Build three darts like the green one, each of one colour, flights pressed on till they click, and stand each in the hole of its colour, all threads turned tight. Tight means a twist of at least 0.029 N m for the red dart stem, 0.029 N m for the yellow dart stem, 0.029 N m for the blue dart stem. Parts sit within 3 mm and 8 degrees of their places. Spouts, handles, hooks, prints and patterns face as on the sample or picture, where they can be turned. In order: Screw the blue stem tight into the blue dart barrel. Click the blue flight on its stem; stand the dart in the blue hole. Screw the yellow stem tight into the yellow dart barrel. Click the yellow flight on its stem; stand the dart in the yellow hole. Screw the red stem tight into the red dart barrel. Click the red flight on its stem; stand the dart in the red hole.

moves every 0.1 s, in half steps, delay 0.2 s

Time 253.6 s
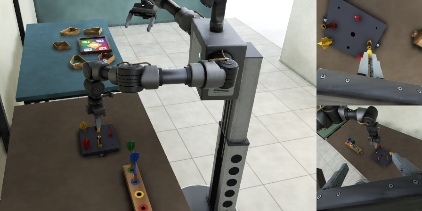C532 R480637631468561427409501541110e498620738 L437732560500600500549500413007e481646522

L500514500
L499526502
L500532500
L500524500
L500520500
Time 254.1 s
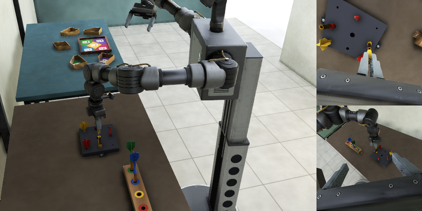C532 R480637631468561427409501541110e498620738 L437735560500600500549500413007e481648522

L500516500500508500500
L500514500500550500500
L500512500500596500500
L500512500500626500500e497480507
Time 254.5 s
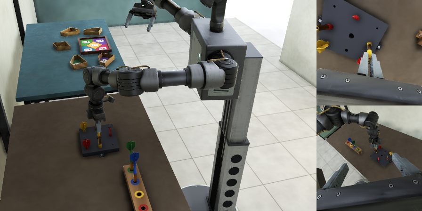C532 R480637631468561427409501541110e498620738 L437739560500600500539500408007e481650523

L500512500500632500500e498474508
L500512500500634500500e498470508
L498512499500634500500e499470511
L499512502500636500500
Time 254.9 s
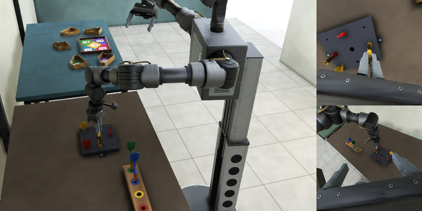C532 R481637631468561427409501541110e498620737 L437739560500600500456500410007e480645525

L499512502500634500500
L499512502500634500500e499492506
L500512500501636498500e499502502
L500512500503636499500e500506496
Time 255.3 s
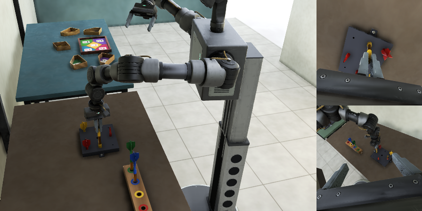C532 R481636631468561427409501541110e498620737 L437739560500600499405500468007e480640527

L500512500503636499500e500502500
L499512502502636501500e499506502
L501512503502634501500e499508502
L501512503503634499500e500508496
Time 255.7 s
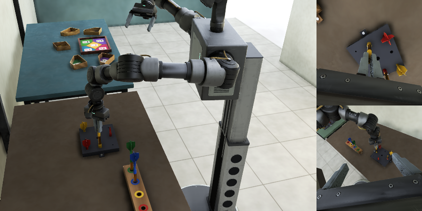C532 R480637631468561427409501541110e498620737 L437739560500600499423500563007e480639528

L501512503501634498500e500506496
L500512500501636498500e499508497
L502512501501634498500e500506496
L502512501503634499500e500508496
